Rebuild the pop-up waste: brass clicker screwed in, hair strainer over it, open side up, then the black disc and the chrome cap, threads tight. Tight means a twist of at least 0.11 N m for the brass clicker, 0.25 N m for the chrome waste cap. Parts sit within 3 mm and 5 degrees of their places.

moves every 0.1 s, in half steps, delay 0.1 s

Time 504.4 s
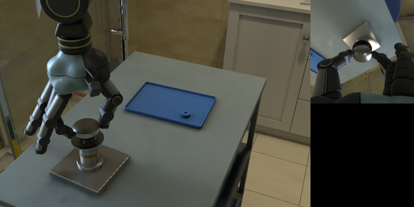C534 R465621409500600500401500485049t500462675i530599675m500535678r470608670e555480402

R502498504500600500500
R502498504502600499500
R502500504502600499500
R501498502500600500500
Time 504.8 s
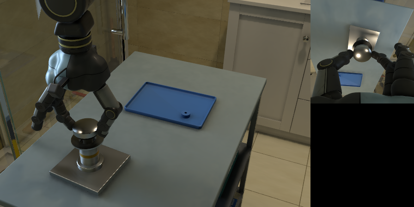C534 R465621410500600500413500549049t500462675i530599675m500535678r470608670e553479392

R501498502500600500500
R501500502500600500500
R501498502500600500500
R502498504500600500500
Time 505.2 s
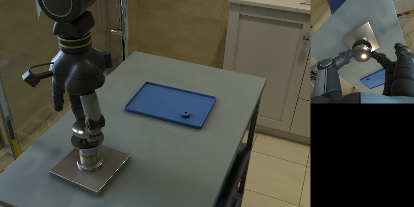C534 R465621410500600500470500595049t500462675i530599675m500534678r470608670e552480383

R502498504502600499500
R501498502502598499500
R501500502500596500500
R501498502500596500500
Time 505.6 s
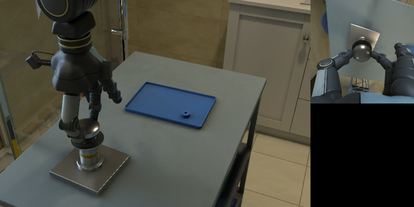C534 R465621410500600500550500587049t500462676i530598675m500534678r470608670e549482373

R501498502500596500500
R501498502500594500500
R502498504500594500500
R501498502502594499500
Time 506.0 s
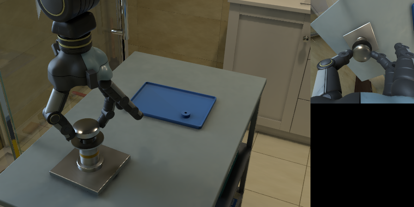C534 R465621409500600499591500541049t500462676i530598675m500534678r470608670e548485364

R501498502502582499500
R502498504501568502500
R502498504501552502500
R502498504500538500500
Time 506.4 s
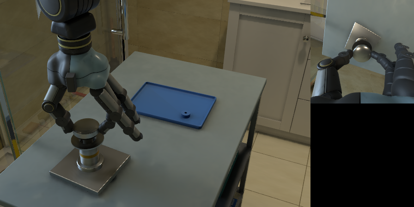C534 R465621409500600500599500485049t500462676i530598675m500534678r470608670e546488357

R502498504500524500500
R502498504500516500500
hold
hold
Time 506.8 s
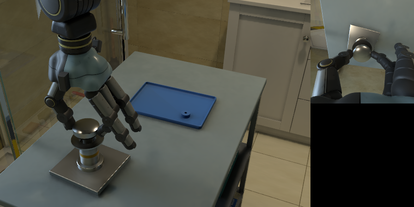C534 R465621409500600500595500469049t500462676i530598675m500534678r470608670e546489356

R502498504500518500500
R502498504500532500500
R500498500500524500500e495512480
hold
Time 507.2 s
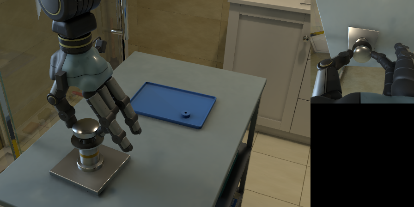C534 R465621410500600500590500456048t500463675i530598675m500534678r470608670e545490354

hold
R500498500500502500500
hold
R501496497500504500500
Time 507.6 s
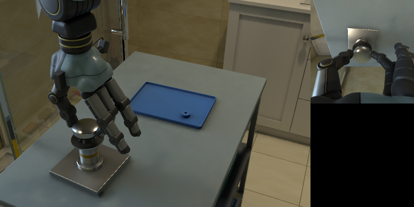C534 R465621410500600500589500455048t500463675i530598675m500534678r470608670e545491353

R501498497500518500500e495516474
R499496498500530500500e491530456
R499496498500522500500
R502496499500510500500
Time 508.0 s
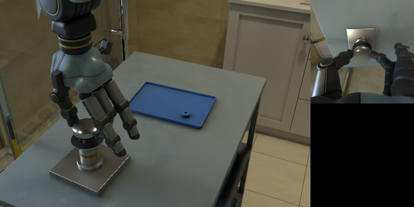C534 R465621410500600500582500443048t500463675i530598675m500534678r470608670e544495347

hold
hold
hold
hold
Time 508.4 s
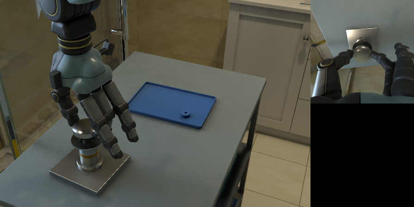C534 R465621410500600500582500443048t500463675i530598675m500534678r470608670e544495347

R503494501
R503492501
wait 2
R505494502500512500500e491532460
R506494504500524500500e482572422
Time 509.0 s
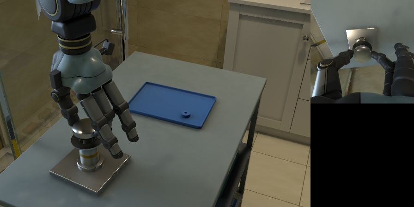C534 R465621410500600500581500442048t500463675i530598675m500534678r470608670e543497344

R503492497500524500500e481586416
R501492497500514500500e489558448
hold
hold
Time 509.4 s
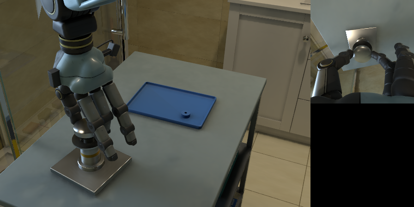C534 R466621410500600500574500433048t500463675i530598675m500534678r470608670e541509333

Rt500512497i500499500m500481494
Rt500504500i500499500m500494499
Rt500499500i500501500m500501500
Ri500501500
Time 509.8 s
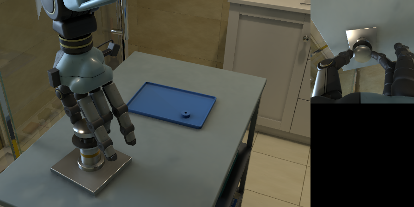C534 R465621410500600500574500433050t500462676i530597675m500535679r470608670e541509333

Rt500499499m500500499
hold
R500500500t500497500m500502500
Rt500493500i500510494m500507499r500506496
Rt500493500i500514491m500508499r500511491
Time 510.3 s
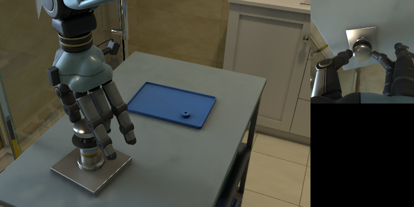C534 R465620410500600500573500432056t500459675i530599675m500538678r470608670e541509333

Rt500496501i500515490m500505500
Ri500515489m500501500r500506495
Ri500512490r500506495
R500496500t500498500i500509493m500502500r500513489
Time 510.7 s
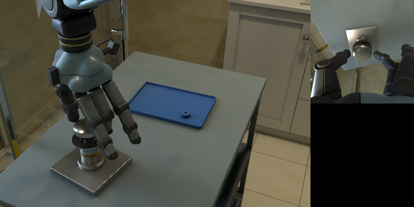C534 R465620410500600500573500432067t500454676i530617663m500544678r470613667e541509333

R500486500i500505496
R502470499r500510491e506494493
R502448499r500505496e509494485
R500432500r500505496e510490484
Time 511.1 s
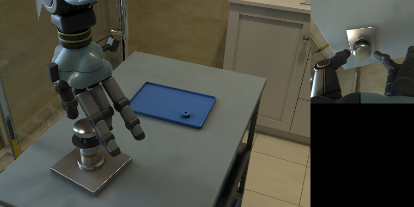C534 R466616410500600500573500432070t500452676i530624657m500546678r470621660e542508331

R500426500r500504497e511488486
R500428500r500501499e510492489
R500442500e506496493
R500460500e504498494
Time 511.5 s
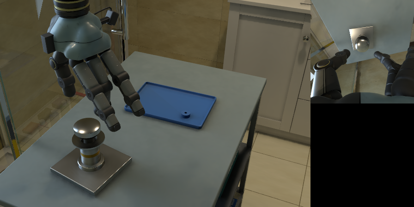C534 R466599410500600500573500432071t500452676i530624657m500546678r470625657e544506329

R501480502
hold
hold
hold
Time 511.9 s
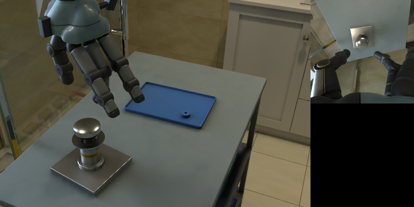C534 R466597410500600500573500432071t500452676i530624657m500546678r470625657e544505328

hold
R500502500
R497504499
hold
hold
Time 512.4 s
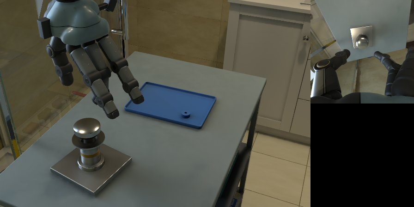C534 R465597410500600500573500432071t500452676i530624657m500546678r470625657e544506328

hold
hold
hold
hold
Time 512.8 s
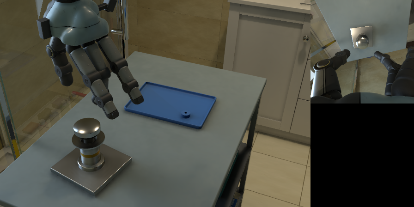C534 R465597410500600500573500432071t500452676i530624657m500546678r470625657e544506328

hold
hold
hold
hold
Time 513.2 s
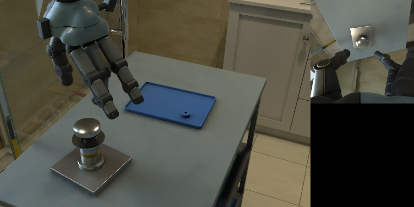C534 R465597410500600500573500432071t500452676i530624657m500546678r470625657e544506328

done
